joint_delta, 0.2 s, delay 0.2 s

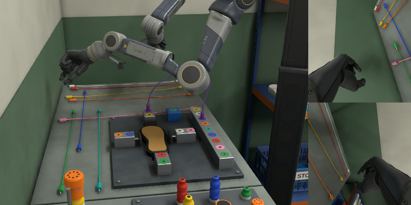R joints -24 89 -121 58 84 -114 109, 425 -4 182, -32 -51 -80, 76 -64 10, 11, tips 15 29 124, 15 65 125, 7 43 74, -10 40 66, -22 39 60. L joints 58 38 -58 83 13 -44 -35, 632 405 180, 42 61 -67, -86 49 -10, 11, tips 15 -28 124, 15 -66 125, 6 -44 74, -10 -40 66, -22 -39 59. Torso joints 681. Base. Camera -170 1399 593, 38 -84 -38, -91 -41 0

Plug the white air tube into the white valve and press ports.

R502499499498499502496499t499500500i500500500m500500500r500500500l500500500 L495502501495498500503501t500500500i500500500m500500500r500500500l500500500 B511500454
